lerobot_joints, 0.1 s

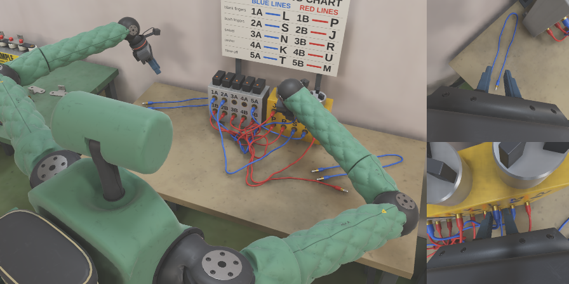R joints 76 24 -74 95 54 -83 53, 896 44 118, 48 12 -87, 25 -97 0, 24. L joints 105 78 -103 92 105 -69 -29, 784 635 180, 32 -27 -91, -64 -76 0, 27. Torso joints 628. Base. Camera -256 -527 1076, 58 49 -65, 62 -78 -3
{"right_j1.pos": 76.1, "right_j2.pos": 23.7, "right_j3.pos": -73.6, "right_j4.pos": 94.8, "right_j5.pos": 53.6, "right_j6.pos": -82.9, "right_j7.pos": 52.7, "right_grip.pos": 22, "left_j1.pos": 105.3, "left_j2.pos": 78.4, "left_j3.pos": -102.7, "left_j4.pos": 91.9, "left_j5.pos": 104.6, "left_j6.pos": -69.5, "left_j7.pos": -28.9, "left_grip.pos": 25, "t1.pos": 627.8, "forward.pos": 0.0, "left.pos": 0.0, "turn_left.pos": 0.0}

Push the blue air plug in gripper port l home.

{"right_j1.pos": 76.1, "right_j2.pos": 23.7, "right_j3.pos": -73.6, "right_j4.pos": 94.8, "right_j5.pos": 53.7, "right_j6.pos": -82.9, "right_j7.pos": 52.7, "right_grip.pos": 0, "left_j1.pos": 105.3, "left_j2.pos": 78.4, "left_j3.pos": -102.7, "left_j4.pos": 91.9, "left_j5.pos": 104.6, "left_j6.pos": -69.5, "left_j7.pos": -28.8, "left_grip.pos": 25, "t1.pos": 627.8, "forward.pos": 0.0, "left.pos": 0.1, "turn_left.pos": 0.0}
